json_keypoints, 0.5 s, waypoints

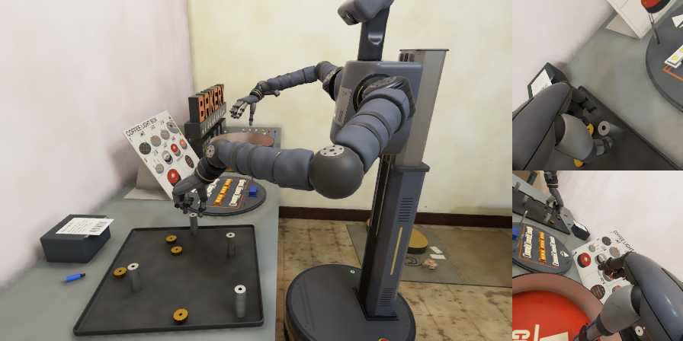R 450 -421 209, 25 36 -90, 52 73 44, 96, tips 15 -12 123, 21 106 124, 4 106 125, -13 107 122, -28 104 102. L 581 220 80, 2 -1 -100, -94 34 -2, 19, tips 15 -23 125, 15 -71 125, 6 -43 74, -10 -41 66, -22 -39 59. Base. Camera 404 964 504, -1 -93 -37, -100 1 0
{"right": {"points": [419.8, -463.8, 316.5, 420.3, -463.0, 183.2, 480.4, -378.0, 234.5], "thumb": [15.0, -12.1, 123.1], "index": [21.1, 105.7, 124.2], "middle": [4.0, 106.4, 125.3], "ring": [-12.5, 106.7, 121.6], "little": [-28.2, 104.4, 102.2]}, "left": {"points": [578.8, 221.1, 199.7, 562.4, 227.0, 79.4, 599.2, 213.7, 80.1], "thumb": [14.9, -22.9, 124.7], "index": [15.2, -70.6, 125.3], "middle": [6.5, -43.4, 74.4], "ring": [-10.0, -40.6, 65.7], "little": [-21.6, -39.4, 59.5]}, "base": [0.0, 0.0, 0.000]}

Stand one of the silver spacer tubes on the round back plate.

{"right": {"points": [419.8, -463.8, 316.3, 420.3, -463.0, 183.1, 480.4, -378.0, 234.3], "thumb": [14.9, -12.0, 123.1], "index": [21.1, 105.6, 124.3], "middle": [3.9, 106.3, 125.3], "ring": [-12.6, 106.7, 121.6], "little": [-28.2, 104.3, 102.2]}, "left": {"points": [578.5, 220.5, 183.9, 566.4, 224.8, 63.7, 594.5, 214.7, 64.2], "thumb": [14.9, -30.1, 124.7], "index": [15.2, -65.0, 125.3], "middle": [5.7, -43.2, 74.0], "ring": [-9.6, -40.2, 65.1], "little": [-21.3, -39.5, 58.9]}, "base": [0.1, 0.0, 0.000]}
